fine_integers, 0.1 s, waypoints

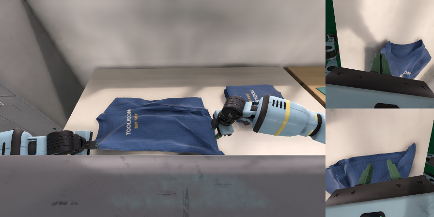R 389 -269 851, 1 0 -100, -100 -5 -1, 42. L 321 326 849, 34 0 -94, 94 1 34, 4. Base. Head 0 52. Camera 91 0 1432, 62 0 -79, 0 -100 0
38947,-26863,85116,-22712,21610,-202,4182,32061,32556,84928,20219,20480,3528,361,0,0,0,-4,9077

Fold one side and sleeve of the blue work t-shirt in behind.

39097,-26408,83541,-22686,21698,-115,4182,32070,32562,84936,20215,20456,3547,0,83,51,2,-106,9097
